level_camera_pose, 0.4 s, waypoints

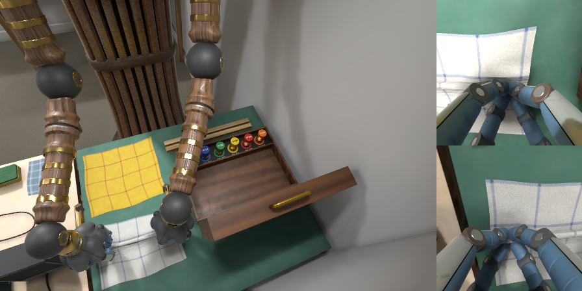R -299 900 89, 13 99 4, 88 -10 -47, 9, tips 0 -12 180, 12 -1 181, 0 16 181, -19 2 181. L -87 900 148, -13 99 -4, 47 10 88, 3, tips 0 11 181, 12 1 182, 0 -12 183, -18 -2 180. Camera 922, 8 87 49, 100 -9 0
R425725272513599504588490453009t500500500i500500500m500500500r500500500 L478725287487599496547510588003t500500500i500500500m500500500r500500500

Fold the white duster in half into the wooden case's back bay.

R425725273513599504588490453000t500513499i486501497m500492495r509498496 L478725287487599496547510588000t500474484i460499477m500539477r530502480
